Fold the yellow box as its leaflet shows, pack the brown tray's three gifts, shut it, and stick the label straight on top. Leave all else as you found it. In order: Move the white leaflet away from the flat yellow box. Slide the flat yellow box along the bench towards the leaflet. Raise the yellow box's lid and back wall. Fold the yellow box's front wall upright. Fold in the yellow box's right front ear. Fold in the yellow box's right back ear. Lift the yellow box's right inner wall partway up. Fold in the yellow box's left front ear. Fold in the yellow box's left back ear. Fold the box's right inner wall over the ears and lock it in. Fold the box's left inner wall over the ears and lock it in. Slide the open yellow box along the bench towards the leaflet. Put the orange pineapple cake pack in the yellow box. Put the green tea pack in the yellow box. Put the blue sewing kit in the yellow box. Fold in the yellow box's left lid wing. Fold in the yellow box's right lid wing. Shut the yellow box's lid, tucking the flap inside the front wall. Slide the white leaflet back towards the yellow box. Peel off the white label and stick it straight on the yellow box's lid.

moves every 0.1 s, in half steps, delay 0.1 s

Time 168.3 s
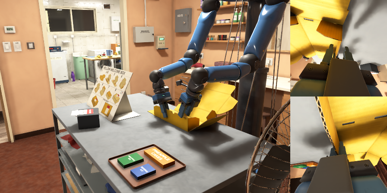C515 R528608548523590464585499552007e574534619 L545597521478590536415500448035e629535537

L487544517
L488542519
L493532512
hold
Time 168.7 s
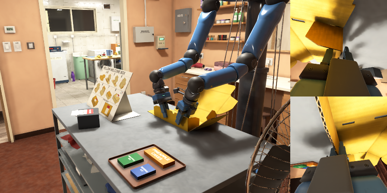C515 R528608548523590464585499552007e574534619 L543607525478590537415501448035e626534537

hold
L500500500500500500465
hold
hold
hold
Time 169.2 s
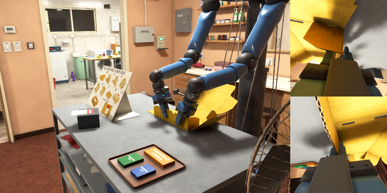C515 R528608548523590464585499552007e574534619 L543608525478590536415500448035e625534537

hold
hold
hold
hold
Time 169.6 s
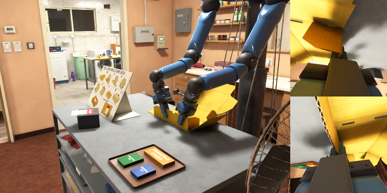C515 R528608548523590464585499553007e574534619 L543608525478590537415500448007e625534537

hold
hold
R498506499500500500523
hold
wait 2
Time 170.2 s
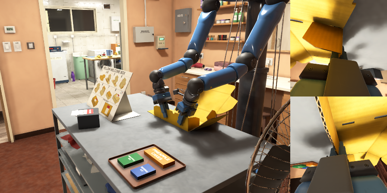C515 R528608548523590464585499553007e574534619 L543608525478590537415501447007e625533537

hold
R500500500
hold
L500504500
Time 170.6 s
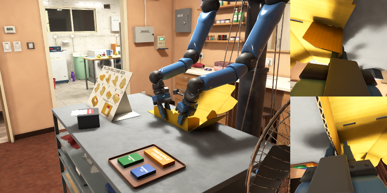C515 R528609548523590464585499553030e574534619 L543608525478590537415501448007e625534537

R499494502 L500506500
R493476510
R488460516
R487452517
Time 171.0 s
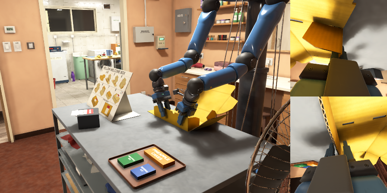C515 R527605550523590464585500552030e574534620 L543608525478590537415501448007e625533537

R487452517
R487452517
R481454518501498498470
R449462524506494495500
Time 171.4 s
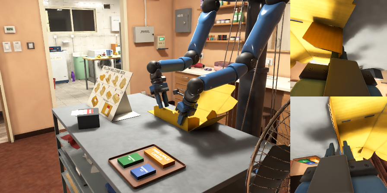C515 R524594554523590464585500553030e575535623 L543608525478590537415501448007e625533537

R423482529508490493500
R429532527501490496500
R453578522497492500500
R478600519496500505500
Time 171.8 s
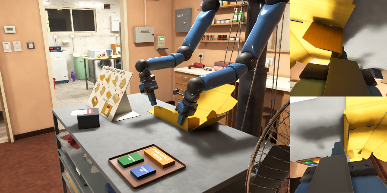C515 R509599560528590467581496559000e559526619 L543608525478590537415501448007e625533537

R493596515497506508500 L500506500
R500558510
R499518502
R498504499
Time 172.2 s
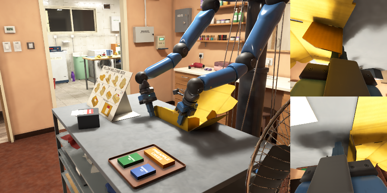C515 R509611563525590465582499557000e556523619 L543608525478590537415501448007e625533537

hold
R503502502500496500500
R513500513499484502500
R523500530499478502500
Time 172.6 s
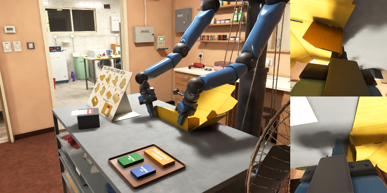C515 R510612564526591466579500561000e557524619 L543608525478590537415501448007e625533537

R524500551500486500500
R525500559
R542502537496502495500
R558502506492510491500
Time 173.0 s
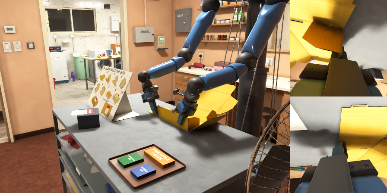C515 R515611574528590467575500566000e565531626 L543608525478590537415501448007e625533537

R560500480490522493500
R557500465490530493500
R560500460487528490500
R557500458483524489500
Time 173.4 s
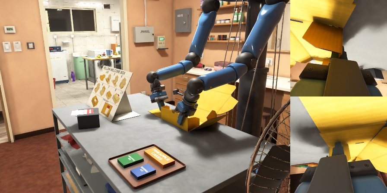C515 R528611570526586456586500552000e578539632 L543608525478590537414501448007e625533537

R532498451480526490500
R504498445477528490500
R486498449477524490500
R479498461480516493500
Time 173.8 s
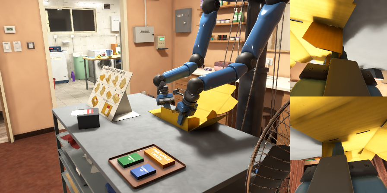C515 R533611559522576439594500534000e586542634 L543608525478590537414501448007e624533537

R484498478
R500500497497496500500
R525500527503476502500
R543500556508464503500
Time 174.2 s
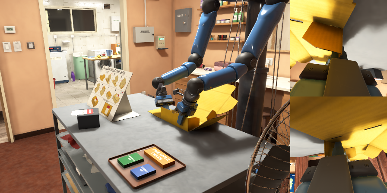C515 R532611556523571434594500533000e583541633 L543608525478590537415501448007e625533537

R535500579506480502500
R519500597504502501500
R500500608503510500500
R487502616503510500500
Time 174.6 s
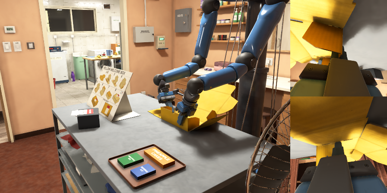C515 R538610578527574439591500541000e593544642 L543608525478590537415501448007e625533537

R489504620504506501500
R509502617
R553502598503496500500
R594502572503492500500
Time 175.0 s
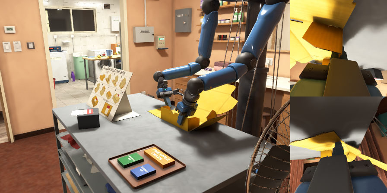C515 R541611603526575439592500539000e603546648 L543608525478590537415501448007e625533537

R606502533500488500500
R597500498495488496500
R566500460492490494500
R530500437492494494500
